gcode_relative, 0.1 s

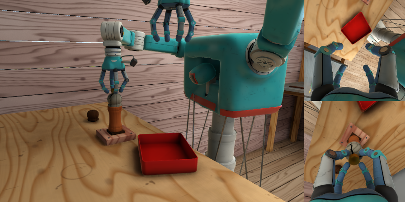R 489 2 192, 0 1 -100, 100 8 0, 36, tips 0 -25 123, 25 0 123, 0 25 123, -25 0 123. L 350 243 378, 0 0 -100, 0 -100 0, 72, tips 0 43 123, 43 0 123, 0 -43 123, -43 0 123. Camera 572 834 349, -26 -94 -24, -96 27 1

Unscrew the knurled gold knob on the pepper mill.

T1 G91 G1 X0.5 Y-1.0 Z0.0 A0.0 B-0.2 C-11.9 S36.5
T2 G91 G1 X0.0 Y0.0 Z0.0 A0.0 B0.0 C0.0 S72.6
